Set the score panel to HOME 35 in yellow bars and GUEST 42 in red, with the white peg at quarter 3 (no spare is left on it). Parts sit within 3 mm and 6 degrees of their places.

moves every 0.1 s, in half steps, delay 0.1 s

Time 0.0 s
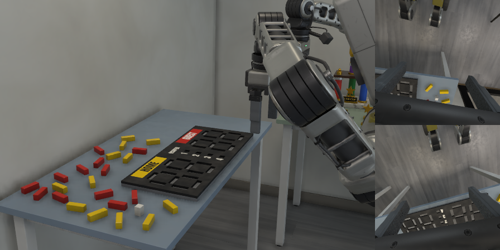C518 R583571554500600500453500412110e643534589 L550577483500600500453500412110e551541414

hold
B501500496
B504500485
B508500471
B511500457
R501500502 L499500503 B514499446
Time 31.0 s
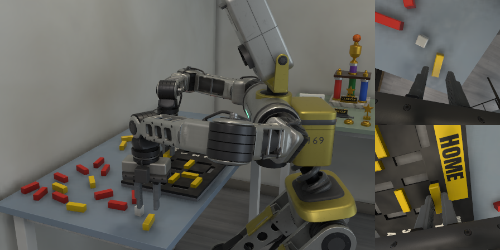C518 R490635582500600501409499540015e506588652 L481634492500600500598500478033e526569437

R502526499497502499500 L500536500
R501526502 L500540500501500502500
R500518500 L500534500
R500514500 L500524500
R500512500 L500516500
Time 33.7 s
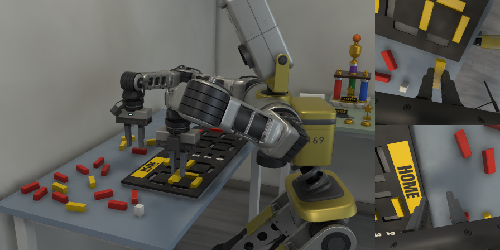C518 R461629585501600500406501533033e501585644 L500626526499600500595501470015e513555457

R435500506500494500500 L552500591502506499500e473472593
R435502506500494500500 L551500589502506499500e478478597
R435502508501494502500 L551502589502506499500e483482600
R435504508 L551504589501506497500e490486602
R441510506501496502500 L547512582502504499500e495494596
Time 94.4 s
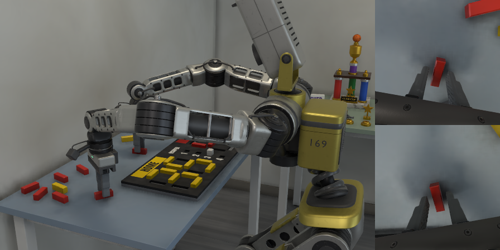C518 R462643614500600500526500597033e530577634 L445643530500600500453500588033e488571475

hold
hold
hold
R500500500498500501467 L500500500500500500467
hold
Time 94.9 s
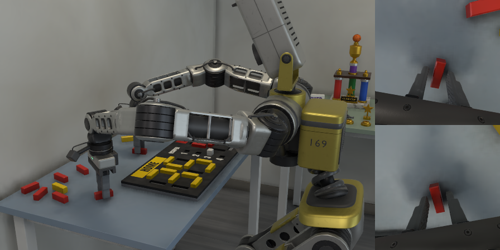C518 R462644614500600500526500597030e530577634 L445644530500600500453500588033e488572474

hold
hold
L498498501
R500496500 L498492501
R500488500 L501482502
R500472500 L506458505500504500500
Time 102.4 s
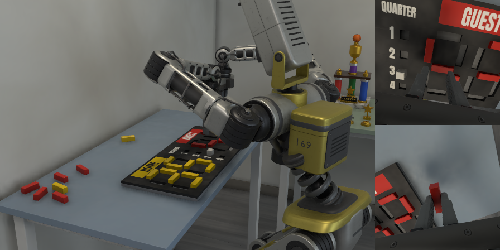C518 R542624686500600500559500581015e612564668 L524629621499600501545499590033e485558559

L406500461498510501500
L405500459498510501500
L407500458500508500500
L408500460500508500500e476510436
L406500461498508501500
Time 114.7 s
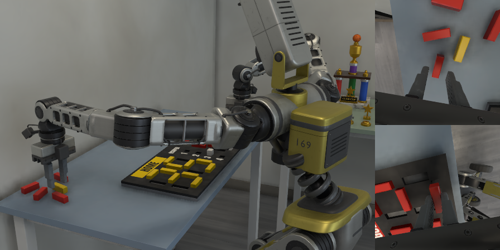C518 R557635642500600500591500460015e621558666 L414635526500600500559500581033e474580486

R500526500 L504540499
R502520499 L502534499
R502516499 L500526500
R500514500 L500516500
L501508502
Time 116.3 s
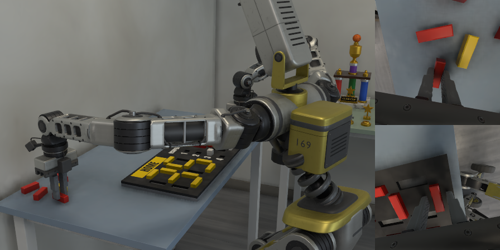C518 R557639642499600500591501459033e620560666 L415643526500600500559500581015e474582485

R503476503 L511436509500498500500
R506482505 L534432529
R509484508 L557444547500498500500
R509484510 L571464559500496500500
R512486511 L578482566
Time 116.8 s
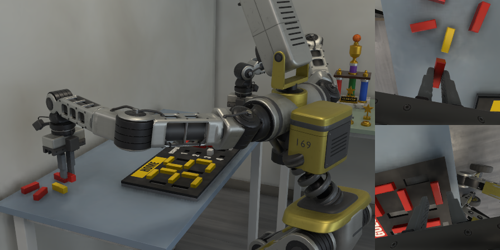C518 R558632643499600500591501459033e624558665 L422629532499600500558500581015e475580483

R512488513 L580494567499496498500
R512490513 L583500568
R514492512 L581502569501496497500e493482519
R514492512 L580500567502496499500
R515494514 L580498567502496499500
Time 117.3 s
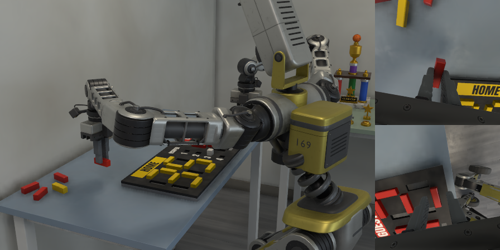C518 R561629646499600500591501459033e630559665 L442626548499600500556501583015e475577485

R515494514 L581502569
R515494514 L581502569500496500500
R515494514 L580500567500496500500e489468558
R515496514 L580498567e492466559
R515496514e518518503 L580498567501496497500e495472569
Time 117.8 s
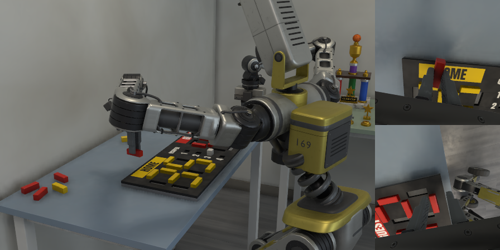C518 R566627650499600500591501459033e636562665 L466627569499600500552501585015e471571497

R515496514e518520503 L580500567e496472575
R515498514 L580500567500496500500
R515496514 L581500569500496500500
R515496514 L579500569502496499500
R515498514 L580500567502496499500
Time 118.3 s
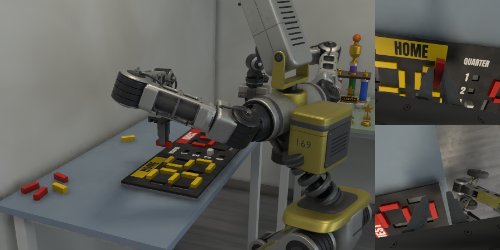C518 R569626653499600500591501460033e641566665 L486626586499600500550501587015e470563519

R515498514 L580500567e527478590
R516496516 L578500568500498500500e533480590
R517496515 L580500567500496500500e537486589
R515496514 L580500567501496497500e542490587
R515498514 L580500567502496499500e548494584
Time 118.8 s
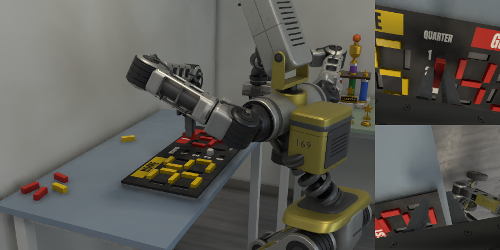C518 R574625658499600500591501459033e646569664 L510626607499600500546501589015e478558545

R515498514 L578500568500496500500e553500582
R517496514 L580500567
R515496514 L580502567502496499500
R515496514501500497500 L578506566502496499500
R514498512 L567518558
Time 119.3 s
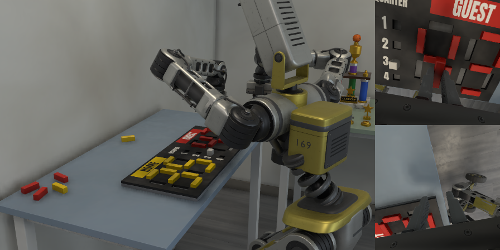C518 R578624662499600500591500460033e651572663 L532627626500600500543500590015e493558567

R512498511 L554530546502496499500
R507498508 L532534528
R504498505 L512530513
L504518505
R503500501
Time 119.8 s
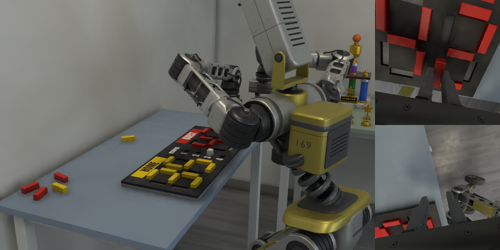C518 R581624664500600500591500459033e653574662 L544633637500600500541500591015e504563579

hold
hold
L499512498501498502500
L497526499
L500526500
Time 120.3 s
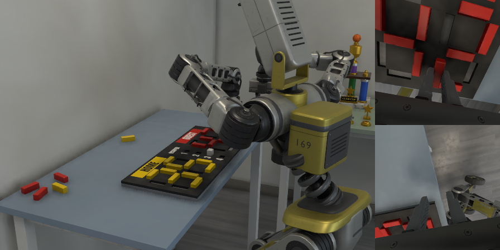C518 R581624665500600500591500459033e653574662 L545635637500600501541499591015e504564579

L500520500
L500514500
L500512500
L500508500
hold
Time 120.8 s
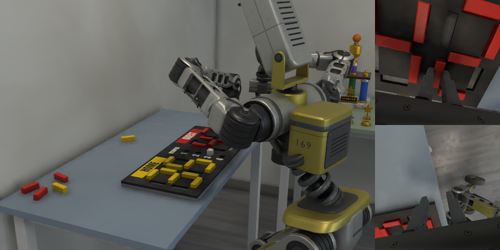C518 R581624665500600500591500459033e653574662 L544641637499600501540500592015e504566580

hold
L500500500498500501518
hold
hold
hold
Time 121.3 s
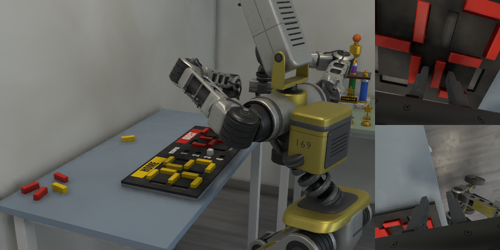C518 R581624665500600500591500459033e653574662 L544641637499600500540500592033e505567580

L500488500
L500466500
L494442494
L482426483
L466428467500500500540
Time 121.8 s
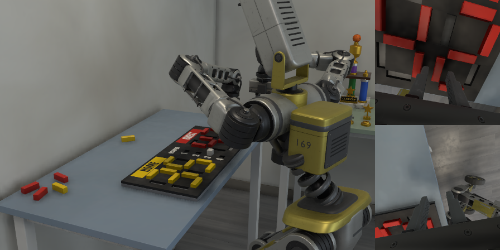C518 R581624665500600500591500459033e653574662 L544634636499600500540500592033e504563579

L448442447500500500540
L435458435500500500540
L429472428500500500539
L426482427
L424488427
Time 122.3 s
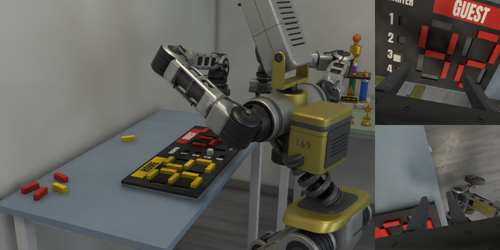C518 R581624665500600500591500459033e653574662 L530619622499600501540499592109e491554562

L424488427
L426488425e456498409
L426488425e462502407
L426488427e468510407
L426490427e474518405
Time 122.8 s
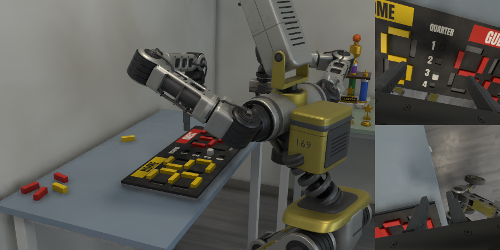C518 R581624665500600500591500459033e653574662 L511616603499600501540499592110e477554536

L426488427e480522405
L426488425e485526408
L424488426e492528410
L424488427498500501500e498530415
L426488427e504530421
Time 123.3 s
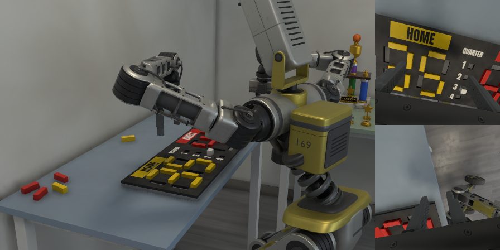C518 R581624665500600500591500459033e653574662 L489613580499600501540499592110e472561510

L426488427
L426488427
L424488427
L424488427
L429488430498500501500
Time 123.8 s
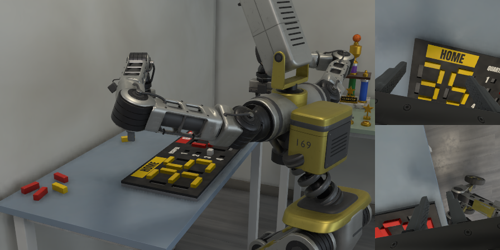C518 R581624665500600500591500459033e653574662 L468609560500600501540500592110e474571489

L436488438
L449490451
L464494465500500500500
L479496481
L491498492
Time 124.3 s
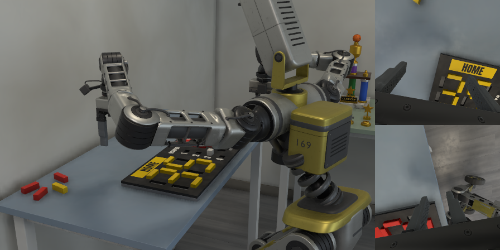C518 R581624665500600500591500459033e653574662 L454607545500600500540500592110e477577481

hold
hold
L501500502
hold
hold
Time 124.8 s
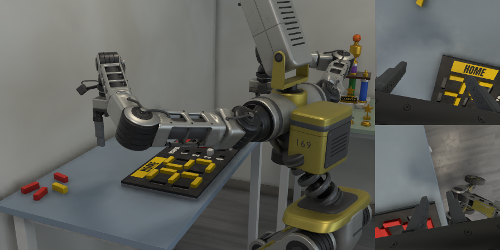C518 R581624665500600500591500459033e653574662 L452607543500600500540500592110e477577480

L501500502
hold
hold
hold
hold
hold
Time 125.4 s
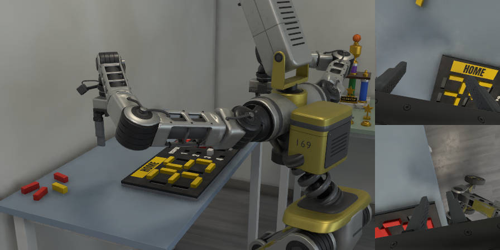C518 R581624665500600500591500459033e653574662 L452607543500600500540500592110e477577481

hold
hold
hold
hold
hold
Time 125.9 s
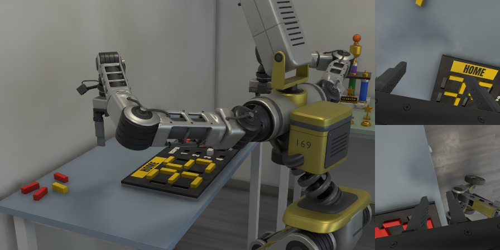C518 R581624665500600500591500459033e653574662 L452607543500600500540500592110e477577481

done
